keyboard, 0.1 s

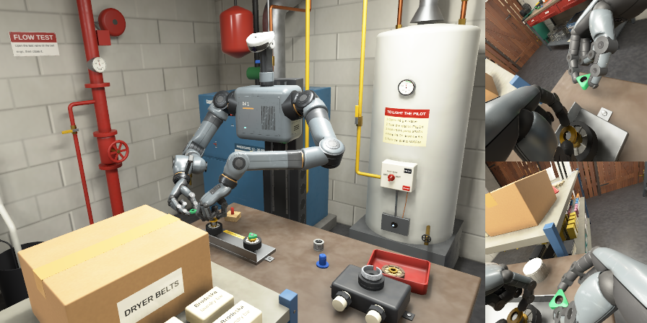R -210 510 1126, 61 60 -52, -73 18 -66, 11, tips 16 26 123, 25 62 125, 6 45 63, -14 43 56. L -126 527 1078, 4 100 1, 92 -4 40, 10, tips 17 -27 108, 25 -63 109, 6 -44 66, -13 -43 58. Camera 1443, -1 28 96, 100 5 0

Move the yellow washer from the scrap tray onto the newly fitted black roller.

R> x11 thumb 2 0 -1 L> f1 x10
